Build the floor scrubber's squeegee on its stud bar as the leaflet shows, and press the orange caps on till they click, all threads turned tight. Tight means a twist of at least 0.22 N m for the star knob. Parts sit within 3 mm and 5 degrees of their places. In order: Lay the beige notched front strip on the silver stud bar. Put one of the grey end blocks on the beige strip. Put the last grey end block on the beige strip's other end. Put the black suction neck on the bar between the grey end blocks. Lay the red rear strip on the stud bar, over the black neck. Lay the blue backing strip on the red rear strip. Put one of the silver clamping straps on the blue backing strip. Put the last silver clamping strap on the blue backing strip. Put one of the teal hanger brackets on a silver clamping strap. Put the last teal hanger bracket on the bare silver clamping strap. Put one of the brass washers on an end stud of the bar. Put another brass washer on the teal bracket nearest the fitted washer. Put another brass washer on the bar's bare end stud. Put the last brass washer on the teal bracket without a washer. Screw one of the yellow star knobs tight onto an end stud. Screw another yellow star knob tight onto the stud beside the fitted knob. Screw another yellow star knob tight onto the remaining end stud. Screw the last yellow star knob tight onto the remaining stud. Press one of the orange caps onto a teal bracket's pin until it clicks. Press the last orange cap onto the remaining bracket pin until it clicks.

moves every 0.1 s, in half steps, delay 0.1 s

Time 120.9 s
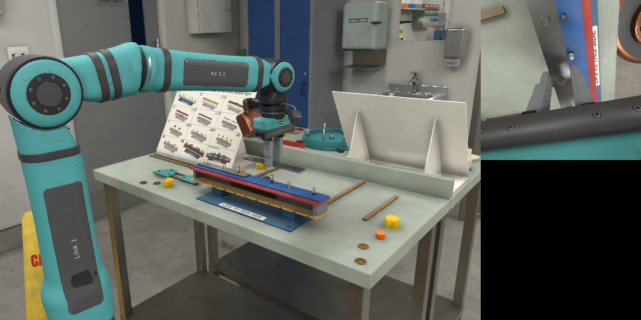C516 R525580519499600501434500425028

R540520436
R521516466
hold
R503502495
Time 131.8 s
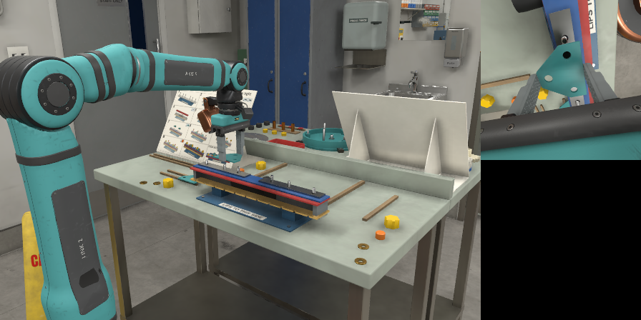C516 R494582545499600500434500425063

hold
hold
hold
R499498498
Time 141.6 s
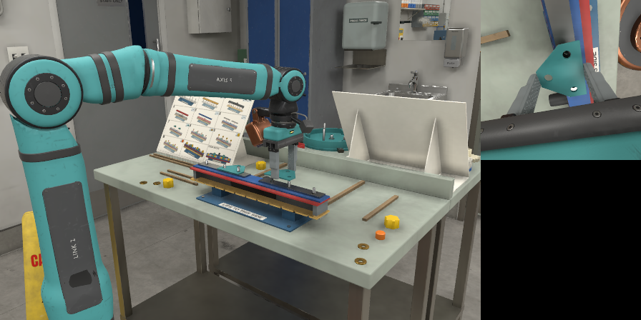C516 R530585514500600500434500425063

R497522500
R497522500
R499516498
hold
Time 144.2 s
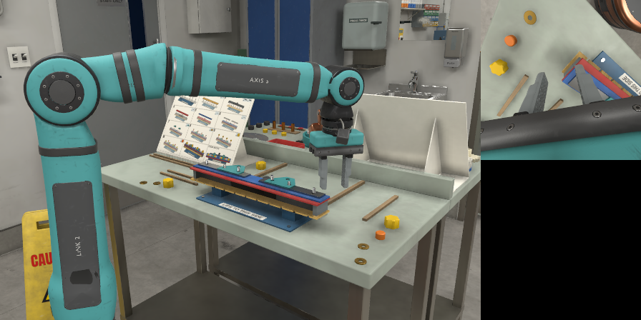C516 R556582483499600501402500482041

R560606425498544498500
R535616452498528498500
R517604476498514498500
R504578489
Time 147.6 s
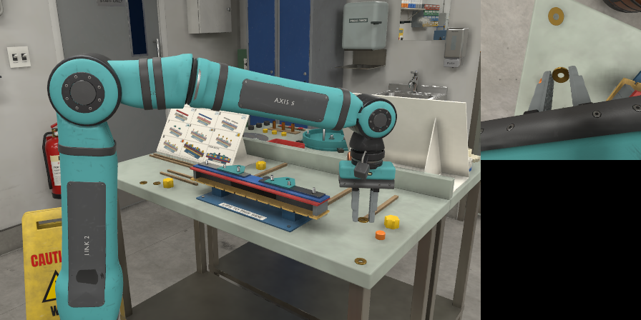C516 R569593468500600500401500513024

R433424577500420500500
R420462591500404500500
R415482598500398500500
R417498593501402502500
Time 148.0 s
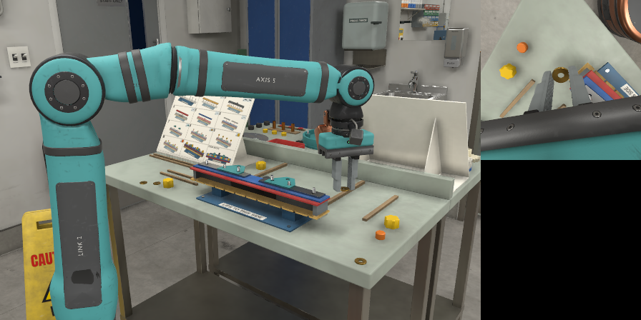C516 R561582478501600500403500476024

R426506584501412503500
R444516564502434501500
R463522542502456501500
R478520521501476501500
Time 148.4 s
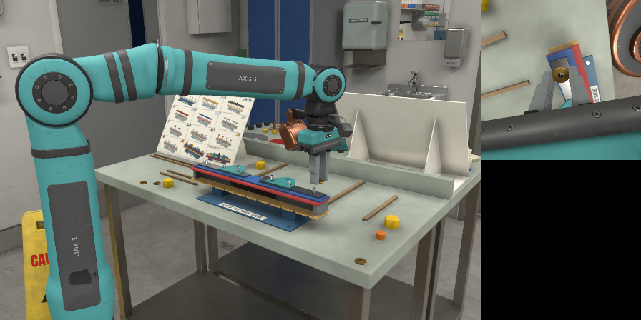C516 R548582493500600500429500429024

hold
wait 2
R497498500
hold
R497502500
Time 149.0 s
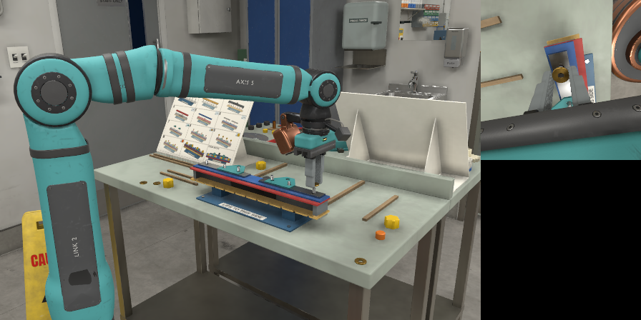C516 R547585495500600500435500424024

R499508498
R499514498
R499516498
R497518500
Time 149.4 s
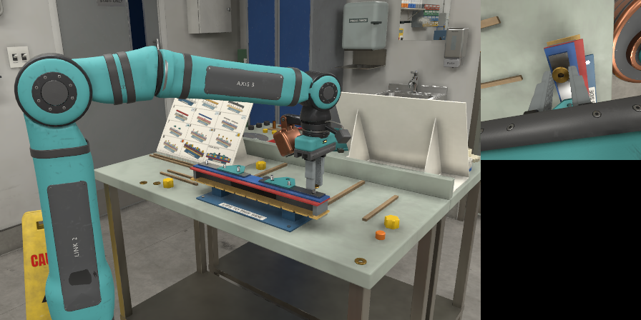C516 R547586495500600500435500424024

R497518500
R497514500
R497508500
hold
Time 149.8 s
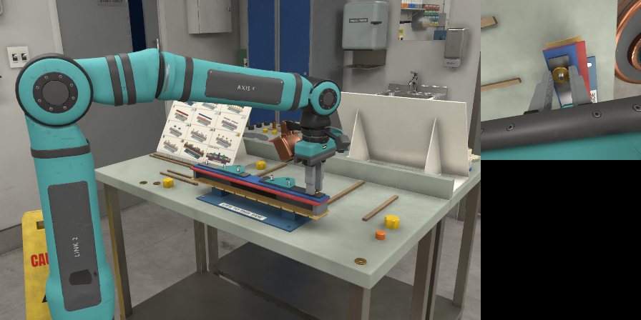C516 R547590495500600500435500424024

hold
hold
R499498498500500500510
hold
hold
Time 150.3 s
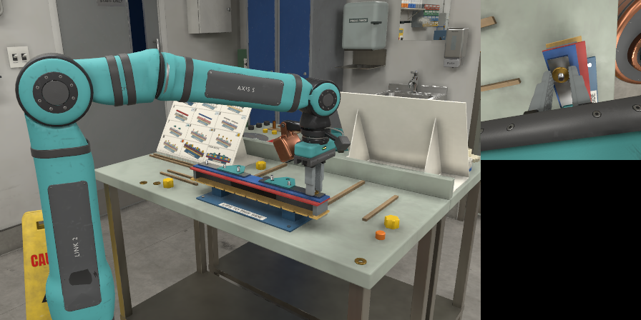C516 R547590495500600500435500424030

hold
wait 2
R497476497
R501458489499500498507
R515446456500496497500
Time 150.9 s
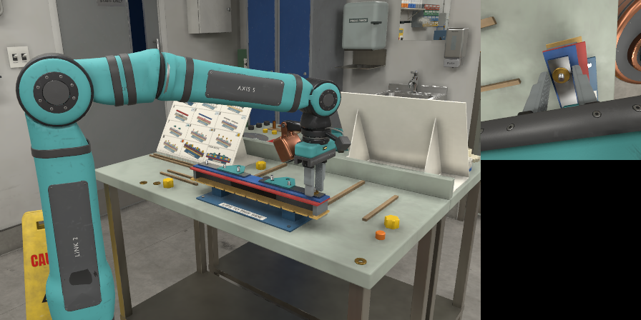C516 R547590495499600500435500424034

R532450417502492499500
R546466382500488500500
R555482363500484500500
R558500356499484498500
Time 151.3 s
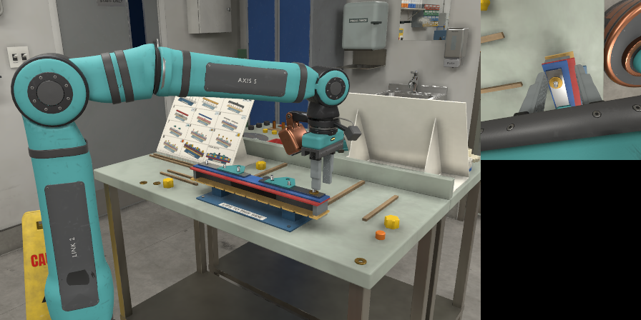C516 R551582484500600501437501422041

R558518355499484498500
R553548365497486500500
R545580383497488499500
R531606417497490499500
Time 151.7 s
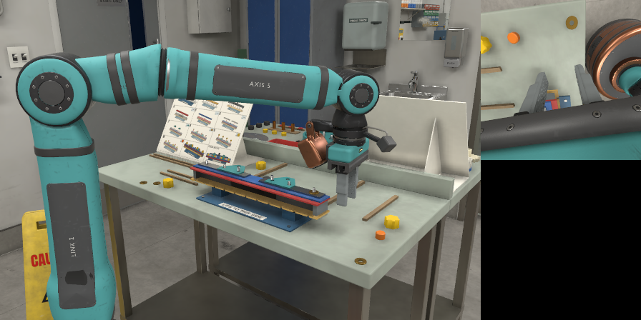C516 R559583464500600501444501417041

R519616448
R506602475
R503578489
R498544497
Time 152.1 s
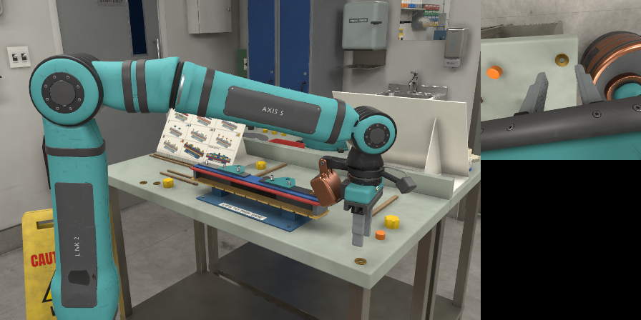C516 R565599451500600500448500414041

R497518499500500500500
R497504499
hold
hold
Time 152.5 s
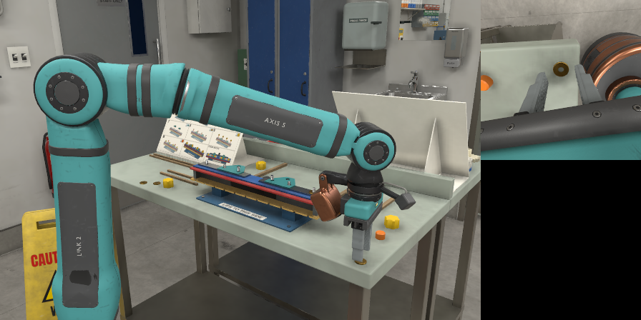C516 R565607450500600500448500414041

R497512499
R497524499
R497526499
R497520499
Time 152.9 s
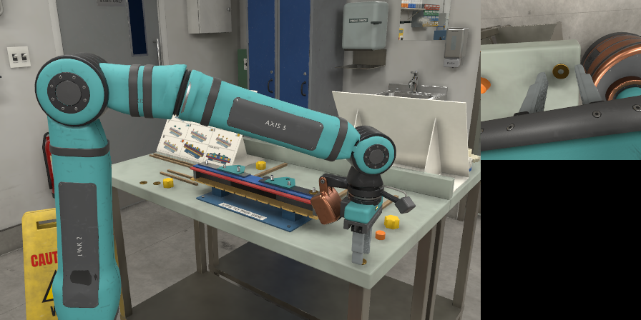C516 R565609450500600500448500414041

hold
hold
hold
R499500498500500500460
hold
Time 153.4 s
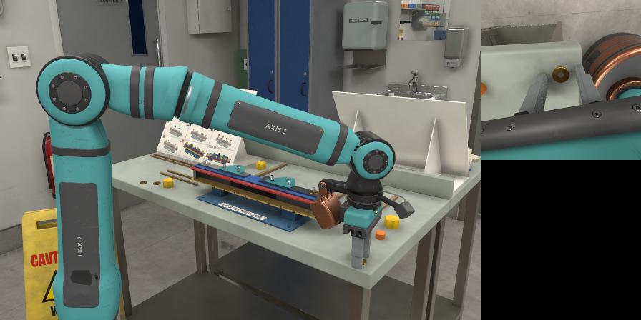C516 R565612450500600500448500414041

hold
hold
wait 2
R497476499
R495448503
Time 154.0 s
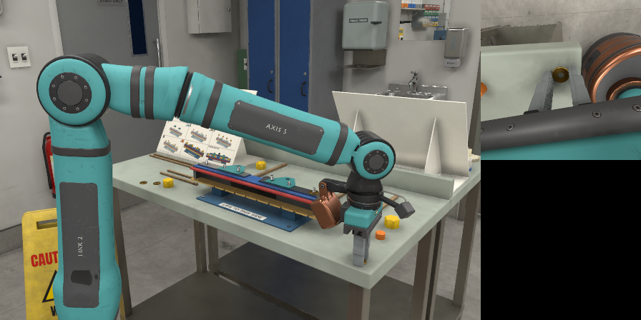C516 R565612450500600500448500414024

R488408512
R480380526
R467368546
R452374568
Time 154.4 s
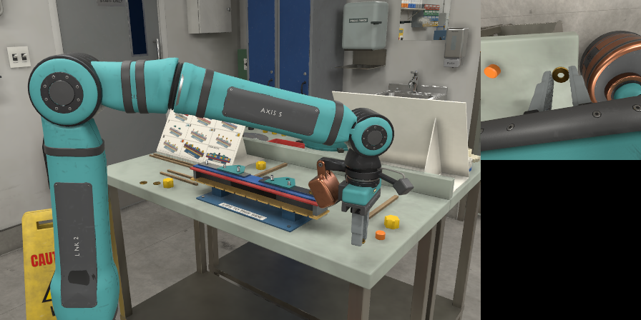C516 R564600452500600500448500414024

R436398595
R423424612
R415456626
R411476631
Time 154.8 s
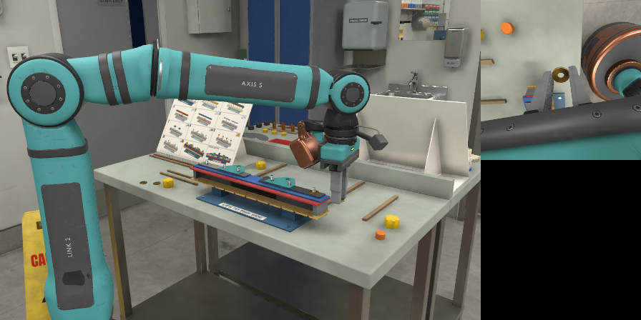C516 R555583465500600499448500414024

R409492635
R407496636
R407500636
R409502635
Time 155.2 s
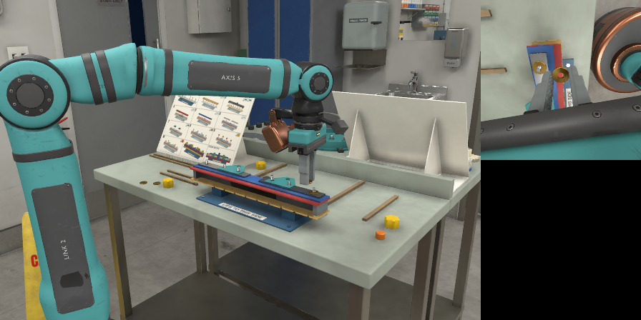C516 R539580490500600499448499414024

R412506628
R419510617
R438516591
R457520561
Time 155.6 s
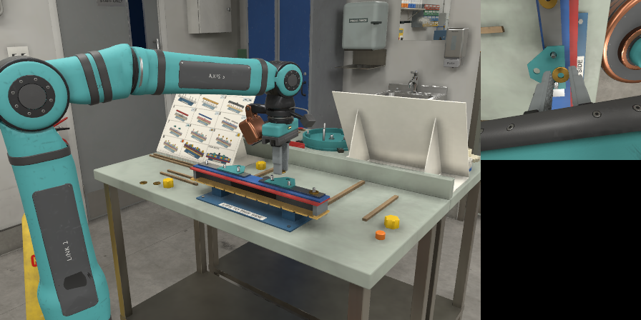C516 R526581510500600499448500414024

R477518532
hold
hold
hold
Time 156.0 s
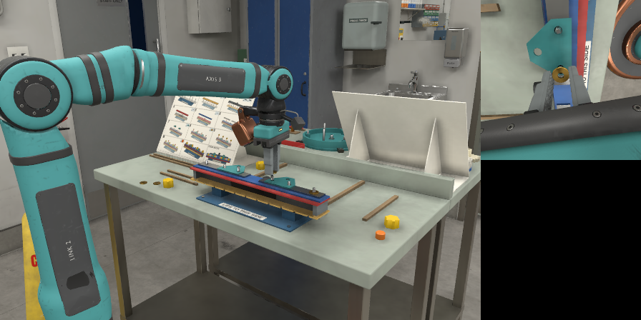C516 R522584516500600500448500414024

R497498499
hold
R497500499
R497506499
R499514498
R499518498
R499520498
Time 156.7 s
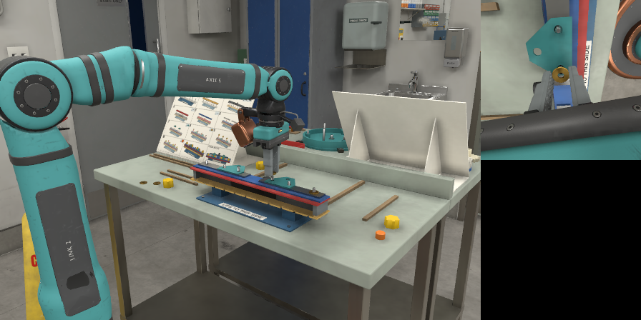C516 R522585516500600500448500414024

R497520499
R497516499
hold
hold
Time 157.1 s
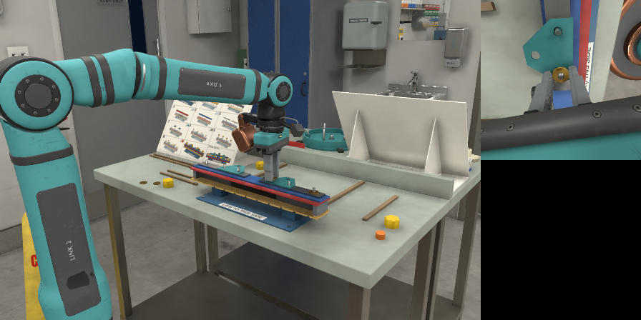C516 R522588516500600500448500414024

hold
hold
R499498498500500500510
hold
hold
